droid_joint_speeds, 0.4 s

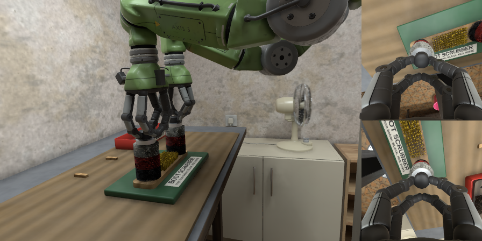R joints -21 -22 58 80 114 155 147, 414 -72 146, 0 0 -100, 98 -22 0, 21, tips 19 -18 146, 18 19 146, -18 6 142, -18 -4 142. L joints -12 -44 87 63 130 134 -146, 401 131 146, 0 0 -100, -31 -95 0, 21, tips 18 18 146, 18 -19 146, -18 -5 141, -18 5 141. Torso joints 842. Base. Camera 151 604 267, 34 -92 -18, -94 -34 -6

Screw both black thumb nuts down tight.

[0.00, 0.00, -0.01, 0.02, -0.02, 0.03, 0.10, 0.95, 0.000, -0.003, 0.003, 0.000, 0.003, 0.002, 0.000, 0.003, 0.003, 0.000, -0.003, 0.003, 0.00, -0.01, 0.00, 0.00, -0.01, -0.01, -0.12, 0.95, 0.003, 0.001, 0.000, 0.000, -0.002, 0.003, 0.000, -0.003, 0.003, 0.000, 0.003, 0.003, 0.002, 0.000, 0.000, 0.000]
